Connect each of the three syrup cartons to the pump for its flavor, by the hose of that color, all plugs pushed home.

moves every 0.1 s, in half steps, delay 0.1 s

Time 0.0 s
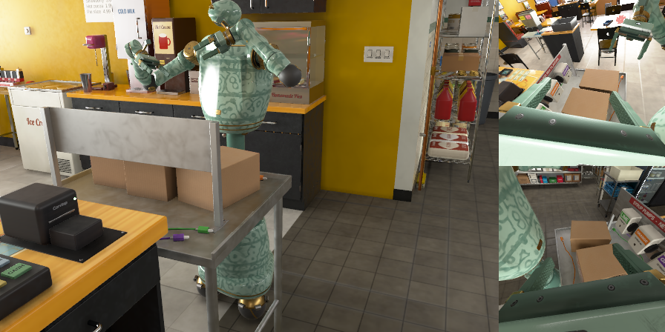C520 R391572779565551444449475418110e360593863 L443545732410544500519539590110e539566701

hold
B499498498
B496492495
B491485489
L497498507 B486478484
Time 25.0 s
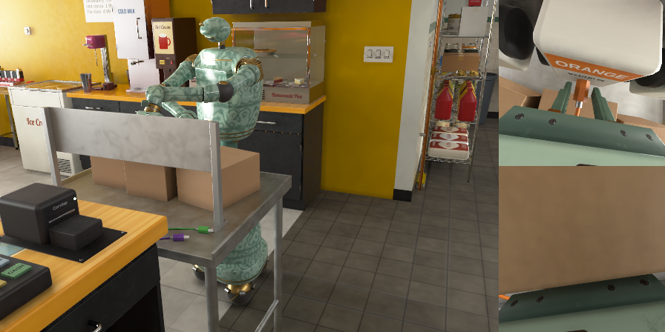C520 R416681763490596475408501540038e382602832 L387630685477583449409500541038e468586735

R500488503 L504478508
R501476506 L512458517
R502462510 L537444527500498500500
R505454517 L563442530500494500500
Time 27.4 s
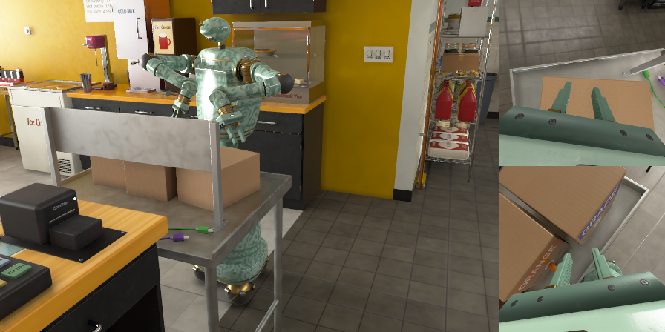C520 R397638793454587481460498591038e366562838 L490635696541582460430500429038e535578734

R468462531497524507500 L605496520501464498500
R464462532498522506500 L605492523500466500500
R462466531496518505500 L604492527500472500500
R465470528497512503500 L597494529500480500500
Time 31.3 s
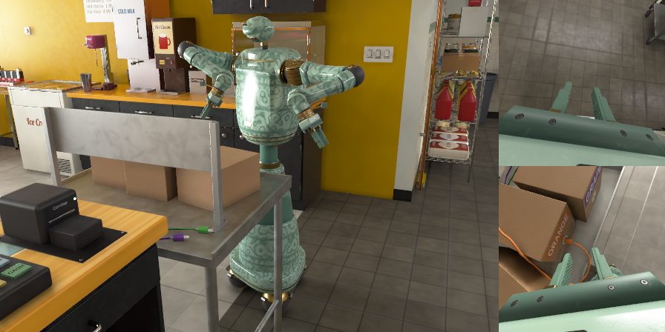C520 R439627784445583492485500599038e418548831 L576635677550582472451500413038e610570724

B480541493
B480541494
B480541494
B479541494
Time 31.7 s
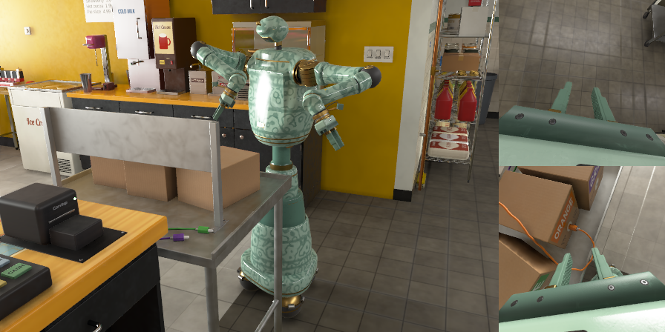C520 R455627778445583493487500599038e435548825 L590635668550582471449500414038e624570714

B479541494
B480540494
B480540494
B480539493
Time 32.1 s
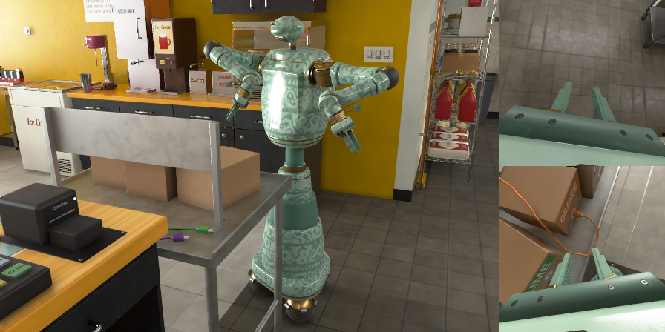C520 R472627771445583494488500599038e452548818 L604634659549582470448500415038e640570704

B481539494
B481538494
B481537494
B482535494
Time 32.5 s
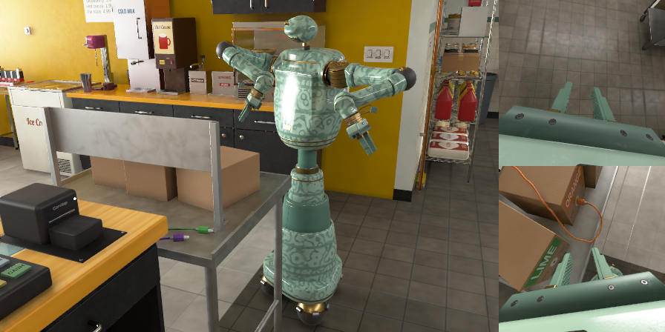C520 R487627764445583495490500600038e469548812 L618635650548582469446500416038e654570695

B483535495
B483534495
B484532495
B485530495
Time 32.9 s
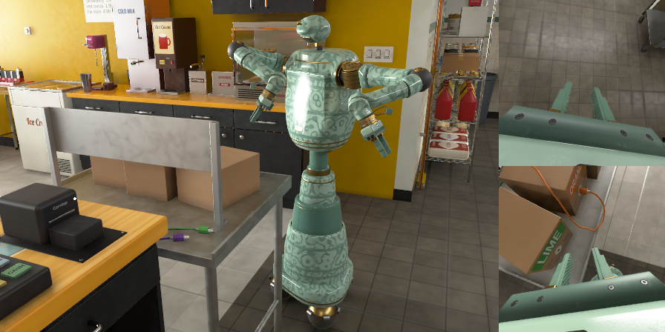C520 R500627758445583496492500600038e483548806 L629635642548582469445500417038e666570686

B486529496
B486527496
B487525496
B488523496
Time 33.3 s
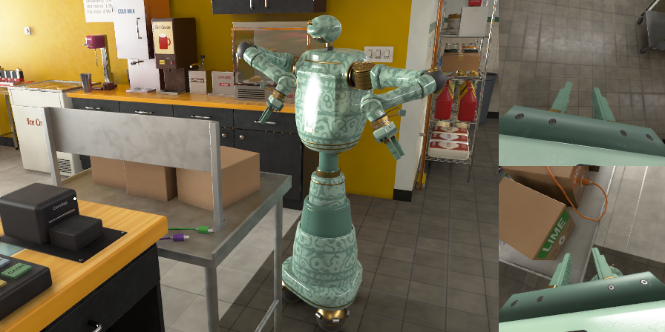C520 R511627753445583496493500600038e495548801 L639635635548582468444500417038e677570678

B490522497
B490520497
B491517497
B492515498
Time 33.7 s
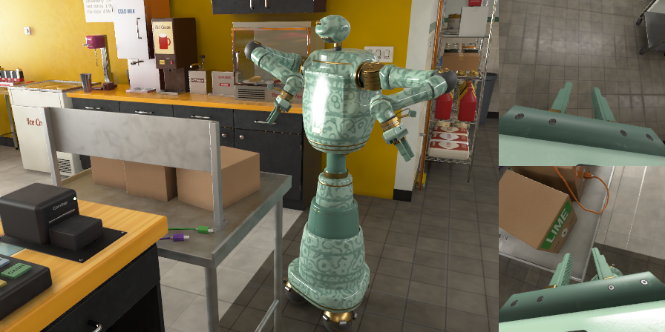C520 R520627749445583497494500600038e504548797 L646635630547582468443500418038e685570672

B494513498
B495511498
B496508498
B497506499
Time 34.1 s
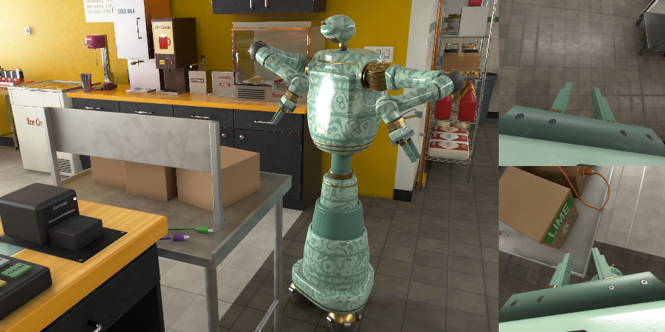C520 R524627747444583497494500600038e509548794 L650635627547582467442500418038e689570669

B498504500
B499502500
B501504495
B504510487
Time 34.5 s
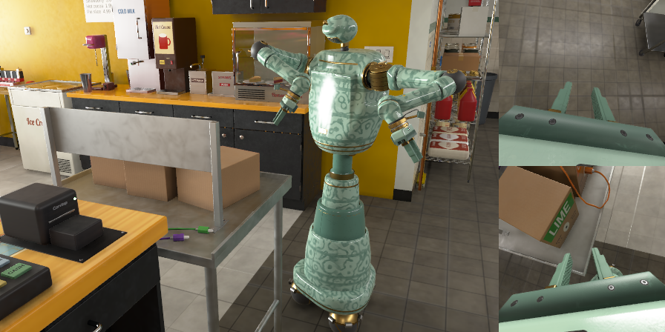C520 R526627746444583497495500600038e511548794 L651634626547582467442500418038e691570668

B507517478
B510524470
B513531462
B516537454
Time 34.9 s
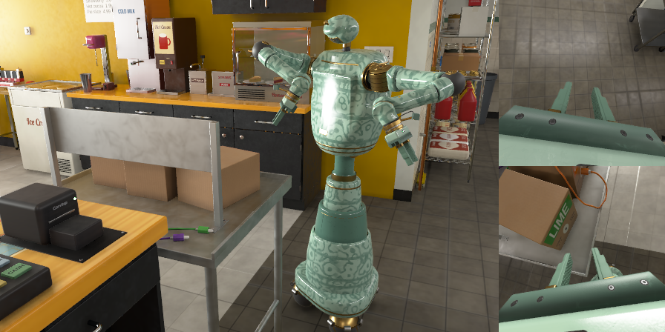C520 R525627744444583501501500600038e513548793 L641634616545582464437500422038e685570657

B519542446
B521547440
B523552435
B525555430
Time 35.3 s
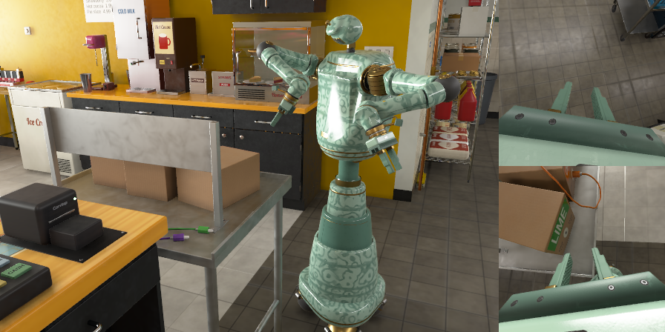C520 R522627740445583510517500598038e518548790 L617634595538582457425500433038e668570630

B527558426
B528560423
B528561423
B529562421
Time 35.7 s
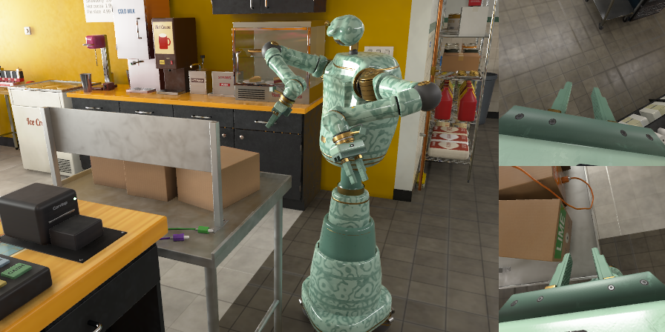C520 R518627734449583521538500593038e524548784 L580635572528582450413500451038e638570596

B529562421
B528560423
B527558425
B526556429
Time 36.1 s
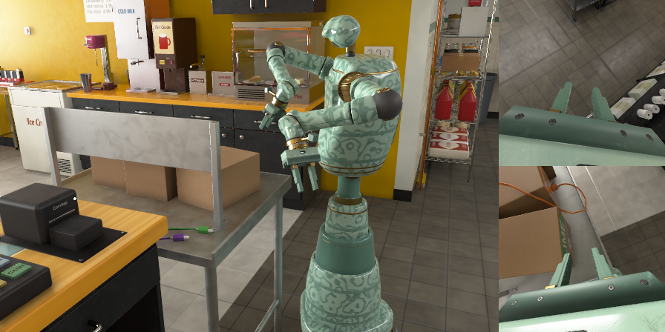C520 R512627729455583532558500582038e529548776 L536635557517582445404500472038e598570568

B524553433
B522549439
B520544444
B517539451
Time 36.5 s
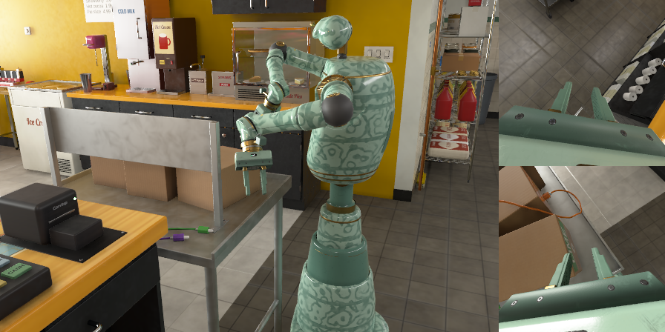C520 R506627726462583540572500569038e532548769 L497635553506582443400500490038e558570551

B514533458
B511527466
B508520474
B505513484
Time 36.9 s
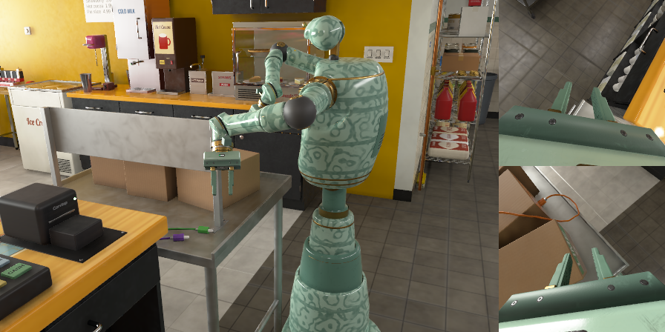C520 R502627725467583544580500561038e533548764 L473635554499582443400501502038e532570545

B503506492
hold
hold
hold
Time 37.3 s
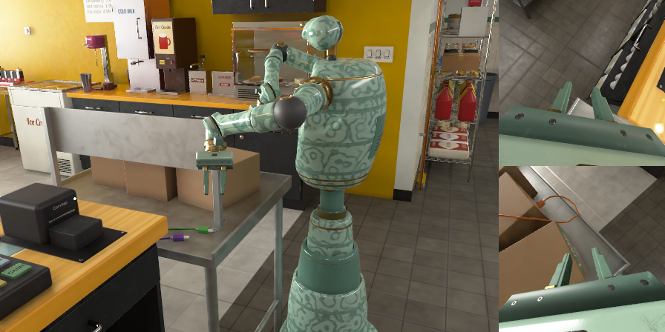C520 R501627725468583545581500559038e533548763 L469635555498582443400500504038e525570544

hold
hold
hold
hold
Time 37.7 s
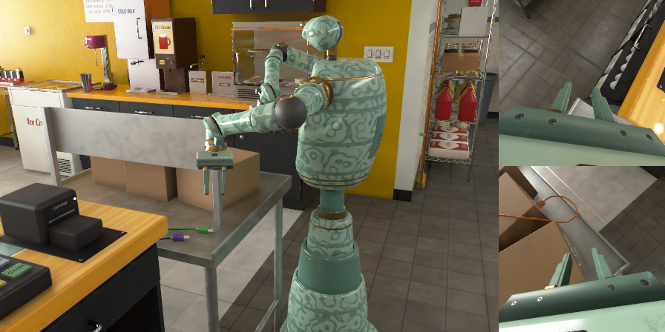C520 R501627725468583545581500559038e533548763 L469635555498582443400500504038e525570544

L492510514500498500500
L482524529500492500500
L473536540500482500500
L473538543500472500500
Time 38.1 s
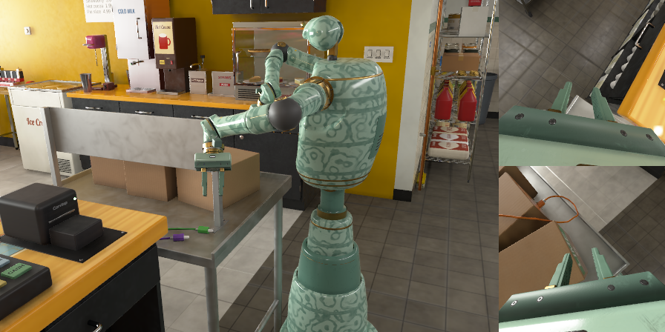C520 R502627725467583545581500559038e533548763 L467638559500582443400500500038e521571545

L479536542502464501500
L483532540502462501500
L487530538502462501500
L490530538502464501500
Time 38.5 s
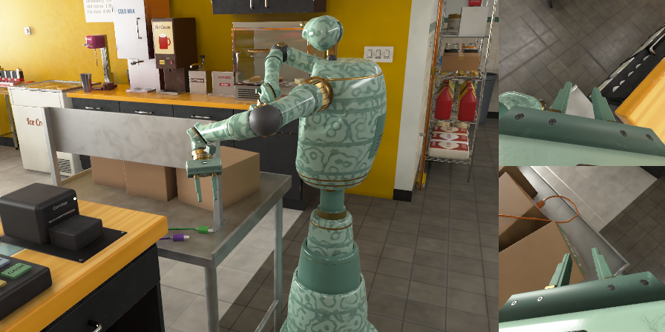C520 R501627725467583545581500559038e533548763 L462645567514582445403500475038e508577552

L491530539502464501500
L490528541502462501500
L490528541502462501500
L490528541502464501500
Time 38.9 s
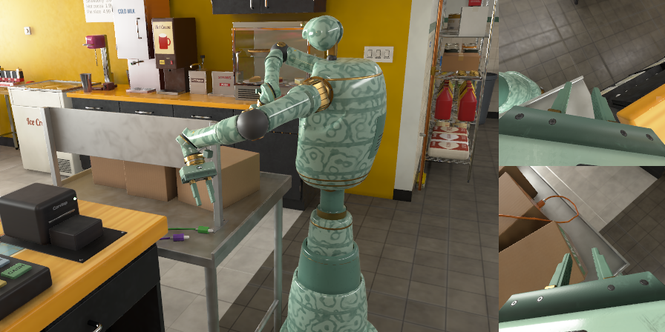C520 R501627725467583545581500559038e533548763 L460652575528583452414499450038e499581559

L489528542502464501500
L486526543502462501500
L486526543502462501500
L485526541502462501500
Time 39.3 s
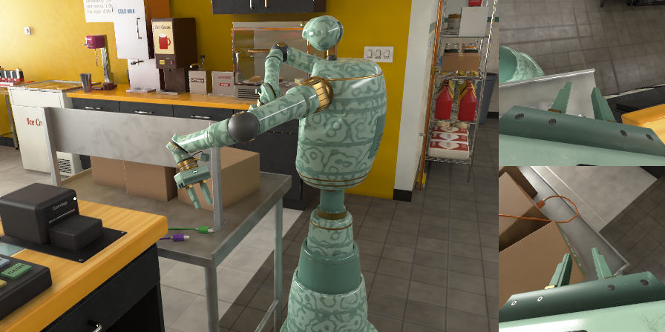C520 R501627725467583545581500559038e533548763 L458658584539584461430500428038e492585566

L485526541502464501500
L485526541502464501500
L486528543500462503500
L485532544500462503500
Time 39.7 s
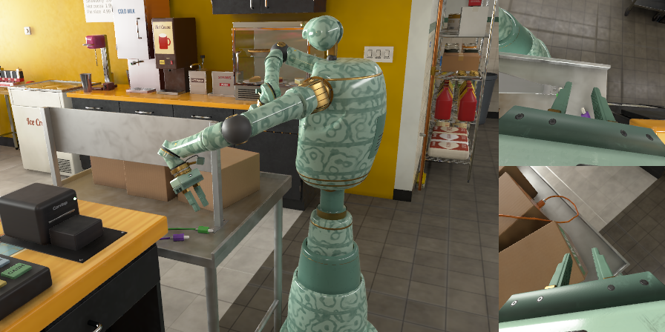C520 R501627725467583545581500559038e533548763 L454664593548584474452500412038e487589574

L485540550502466501500
L483548553502470501500
L485548544502480501500
L489540527
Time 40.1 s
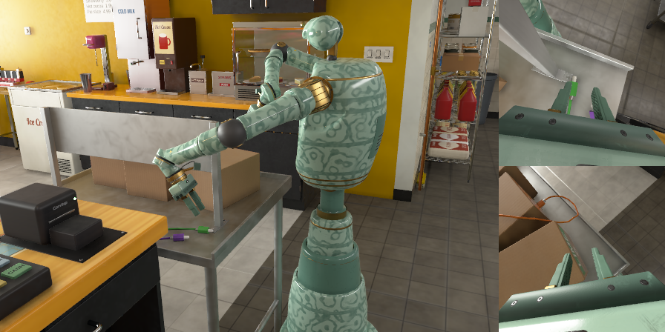C520 R501627725467583545581500559038e533548763 L451672603552584486474500403038e483594583

L494524511
hold
hold
hold
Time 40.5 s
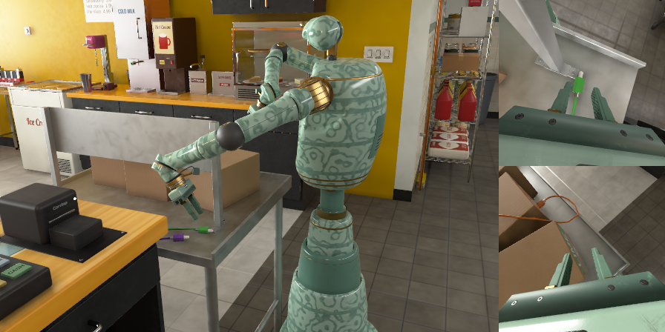C520 R501627725467583545581500559038e533548763 L450677605552585487475500403038e482598589

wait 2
L510510500
L518524499
L522536498500498500500
L520540498
